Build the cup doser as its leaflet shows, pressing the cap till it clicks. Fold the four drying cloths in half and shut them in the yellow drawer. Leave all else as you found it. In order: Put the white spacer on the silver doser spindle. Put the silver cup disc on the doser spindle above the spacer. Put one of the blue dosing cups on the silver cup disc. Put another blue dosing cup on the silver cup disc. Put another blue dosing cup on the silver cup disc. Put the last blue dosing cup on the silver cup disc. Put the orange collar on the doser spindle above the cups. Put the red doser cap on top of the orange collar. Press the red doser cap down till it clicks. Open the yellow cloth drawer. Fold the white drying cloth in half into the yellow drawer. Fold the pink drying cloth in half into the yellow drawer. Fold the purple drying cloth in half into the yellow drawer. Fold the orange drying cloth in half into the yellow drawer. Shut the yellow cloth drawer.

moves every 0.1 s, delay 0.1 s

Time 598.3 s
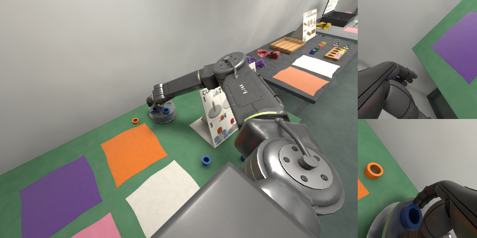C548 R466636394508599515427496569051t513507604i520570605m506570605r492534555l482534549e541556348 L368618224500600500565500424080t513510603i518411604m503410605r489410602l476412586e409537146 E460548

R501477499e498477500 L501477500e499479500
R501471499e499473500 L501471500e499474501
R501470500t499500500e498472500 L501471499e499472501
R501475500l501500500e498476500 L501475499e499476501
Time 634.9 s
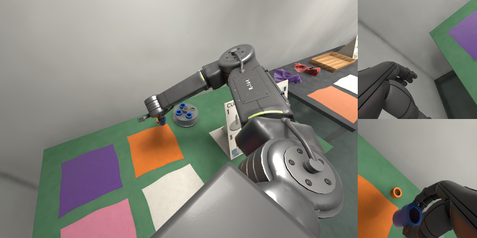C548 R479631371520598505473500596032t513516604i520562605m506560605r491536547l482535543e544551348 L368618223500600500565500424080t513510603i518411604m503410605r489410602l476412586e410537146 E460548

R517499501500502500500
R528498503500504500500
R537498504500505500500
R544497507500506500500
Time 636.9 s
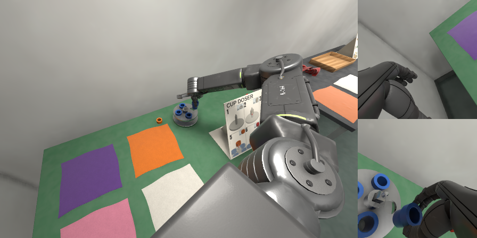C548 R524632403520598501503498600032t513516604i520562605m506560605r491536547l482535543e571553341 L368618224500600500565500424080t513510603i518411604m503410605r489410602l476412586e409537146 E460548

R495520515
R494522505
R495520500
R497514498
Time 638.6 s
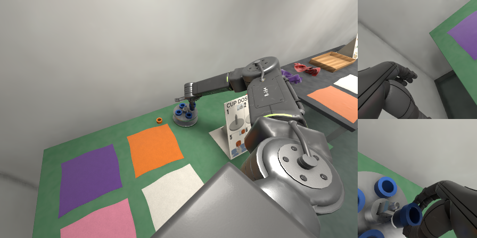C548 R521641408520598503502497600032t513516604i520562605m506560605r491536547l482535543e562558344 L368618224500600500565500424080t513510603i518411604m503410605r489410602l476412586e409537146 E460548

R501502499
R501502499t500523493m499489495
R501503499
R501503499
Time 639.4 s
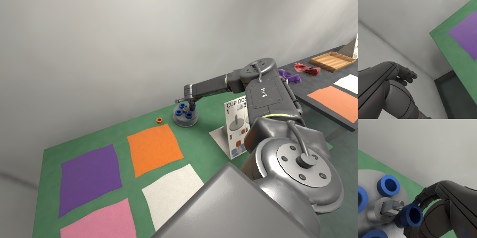C548 R521644408520598503502497600032t512516604i520562605m505560605r491536547l482535543e561559345 L368618224500600500565500424080t513510603i518411604m503410605r489410602l476412586e409537146 E460548

R500505499
R500505500
R501505500
R501505499t503524494m500489497
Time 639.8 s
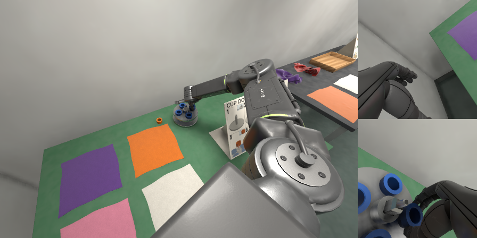C548 R521646408520598503502497600032t512516604i520562605m505560605r491536547l482535543e560560345 L368618224500600500565500424080t513510603i518411604m503410605r489410602l476412586e409537146 E460548

R501504499
R501504499
R501504499
R501503499
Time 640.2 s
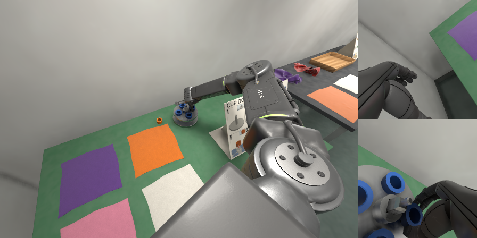C548 R521648408520598503502497600032t513516604i520562605m505560605r491536547l482535543e559560345 L368618224500600500565500424080t513510603i518411604m503410605r489410602l476412586e409537146 E460548

hold
hold
hold
Rt501518496i499491498m500492497
Rt500506499i500497499m500497499
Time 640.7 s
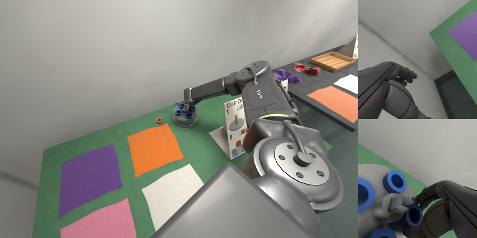C548 R521648408520598503502497600032t513516604i520562605m505560605r491536547l482535543e559561345 L368618224500600500565500424080t513510603i518411604m503410605r489410602l476412586e409537146 E460548

Rt500499500i500501500m500501500
Rt500499500i500501500m500501500
Rt500499500i500502500m500502500
Rt500498500i500502500m500502500
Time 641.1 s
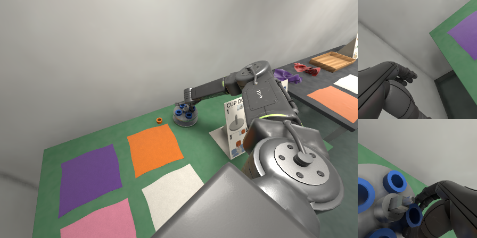C548 R521648408520598503502497600036t513514605i520563605m505562605r491536547l482535543e559561345 L368618224500600500565500424080t513510603i518411604m503410605r489410602l476412586e409537146 E460548

Rt500495500i500505500m500505500r500499501l500500501
Rt500494500i500506500m500507500
Rt500496500i500504500r500500504l501498504
Rr500499503l501497504
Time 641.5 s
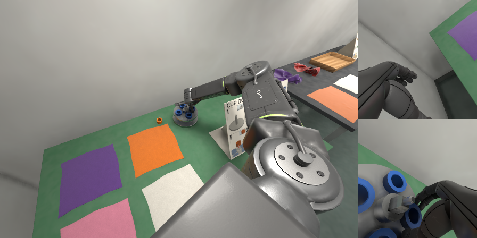C548 R521648408520598503502497600045t513510605i520568605m505567605r491535547l481535543e559561345 L368618224500600500565500424080t513510603i518411604m503410605r489410602l476412586e409537146 E460548

Rr500499506l501499504
Rl500500503
Rt500501500r500500504
hold
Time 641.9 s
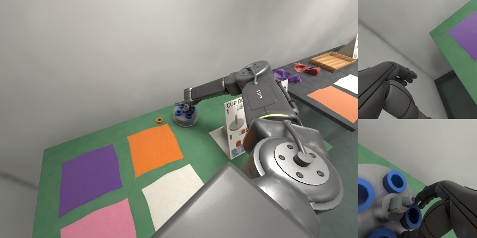C548 R521648408520598503502497600049t513508605i520569605m505570605r491534554l482533548e559561345 L368618224500600500565500424080t513510603i518411604m503410605r489410602l476412586e409537146 E460548

Rl500500501
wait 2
R500492499t500497500i500503500m500503500
R500483499
R501472499
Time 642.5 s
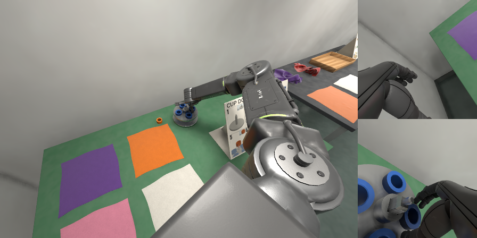C548 R521647408520598503502497600051t513508605i520571605m505571605r491534555l482533550e559561345 L368618224500600500565500424080t513510603i518411604m503410605r489410602l476412586e409537146 E460548

R501465499i500501500
R500465499500500501500
R498469498
R489477494499500503500
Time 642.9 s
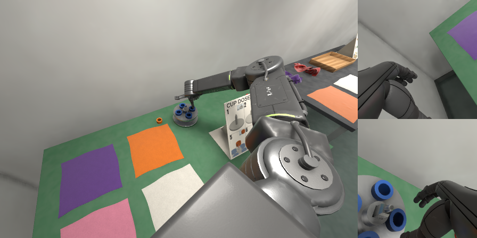C548 R521637408520598503502496600054t513506605i520572605m505572605r491534556l482533550e564557344 L368618224500600500565500424080t513510603i518411604m503410605r489410602l476412586e409537146 E460548

R477484488499499505500
R466491482498499507500
R458494479498499507500e485497506
R455498480498499507500e479497507
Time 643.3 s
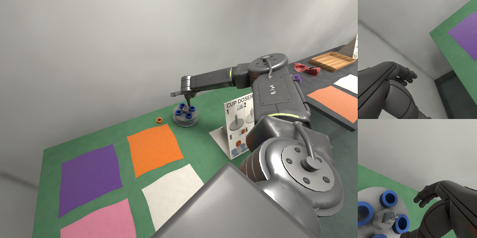C548 R513632404514599502502498600054t513506605i520572605m505572605r491534556l482533550e564555344 L368618224500600500565500424080t513510603i518411604m503410605r489410602l476412586e409537146 E460548

R456500484499498506500
R456505487499498505500
R456509490500498505500
R455512492500499505500
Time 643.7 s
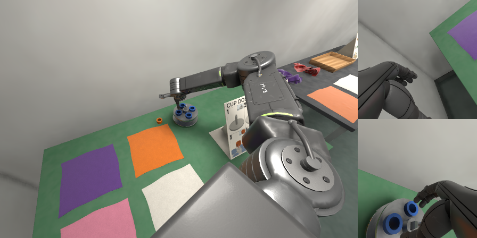C548 R500632400509600501500499600054t513506605i520572605m505572605r491534556l482533550e557554346 L368618224500600500565500424080t513510603i518411604m503410605r489410602l476412586e409537146 E460548

R456515493500499504500
R458518494500499504500
R461520495500498504500
R466523496500499504500
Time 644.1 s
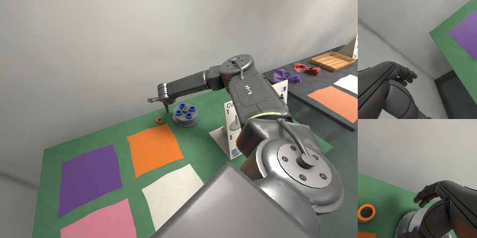C548 R485637397504600500499500600054t513506605i520572605m505572605r491534556l482533550e546557348 L368618224500600500565500424080t513510603i518411604m503410605r489410602l476412586e409537146 E460548

R471525497500499504500
R477528498
R482530499
R487527499
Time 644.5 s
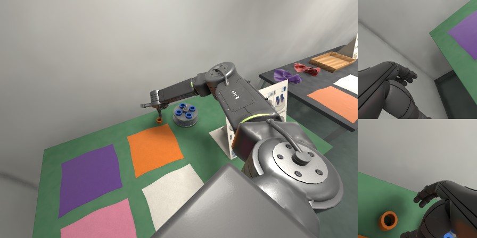C548 R473647396500600500498500600054t513506605i520572605m505572605r491534556l482533550e536563347 L368618224500600500565500424080t513510603i518411604m503410605r489410602l476412586e409537146 E460548

R492522499
R496514499501500500500
hold
hold
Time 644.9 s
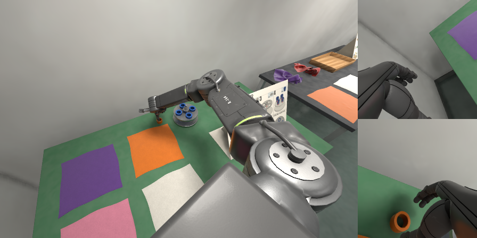C548 R470654396500600500498500600054t513506605i520572605m505572605r491534556l482533550e530568346 L368618223500600500565500424080t513510603i518411604m503410605r489410602l476412586e410537146 E460548

hold
hold
R501503500t500502500i500499500m500499500
R501507500t500506500i500497500m500497500l501500500
R501511500t500501500i500499500m500499500
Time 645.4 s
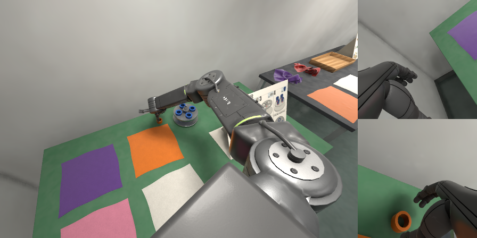C548 R470654396500600500498500600054t513506605i520572605m505572605r491534556l482533550e529569346 L368618224500600500565500424080t513510603i518411604m503410605r489410602l476412586e409537146 E460548

R501514500
R501515500500499500500
R501516500
R501514500
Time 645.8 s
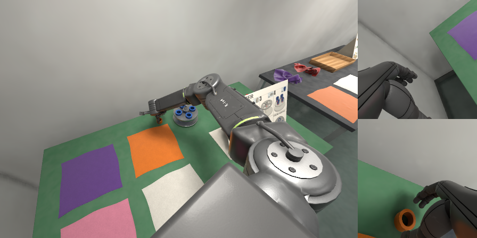C548 R470659396500600500498500600051t512508605i520571605m505571605r491534556l482533550e527572345 L368618224500600500565500424080t513510603i518411604m503410605r489410602l476412586e410537146 E460548

R501512500
R501508500
hold
hold
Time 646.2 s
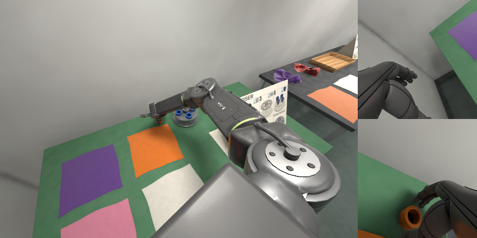C548 R470663397500600500497500600051t512508605i520571605m505571605r491534556l482533550e525575344 L368618224500600500565500424080t513510603i518411604m503410605r489410602l476412586e410537146 E460548

hold
Rt500502500i500497500m500497500
Rt500504500i500495500m500495500
Rt500504500i500495500m500495500
Rt500504500i500495500m500495500
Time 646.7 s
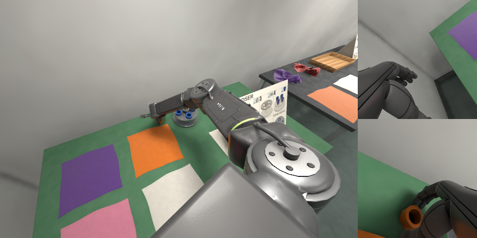C548 R470663397500600500497500600047t513509605i520569605m505569605r491534556l482533550e525575344 L368618224500600500565500424080t513510603i518411604m503410605r489410602l476412586e410537146 E460548

Rt500504500i500495500m500495500
Rt500504500i500495500m500495500
Rt500504500i500495500m500495500
Rt500504500i500495500m500495500
